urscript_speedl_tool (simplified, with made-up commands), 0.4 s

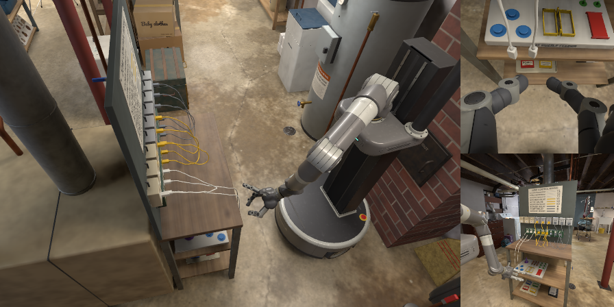R 155 1363 745, -71 70 -6, -15 -6 99, 26, tips 0 -26 175, 30 125 157, 0 24 178, -30 124 157. Base. Camera 1919, 3 77 63, 100 -3 0

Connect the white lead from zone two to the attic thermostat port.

speedl(in_tool([0.030, -0.018, 0.059, -0.39, 0.02, 0.42]), a=5)
rq_move(210)
set_thumb([0.000, 0.000, 0.000])
set_index([0.000, 0.000, 0.000])
set_middle([0.000, 0.000, 0.000])
set_ring([0.000, 0.000, 0.000])
set_base([0.000, 0.000, 0.000])
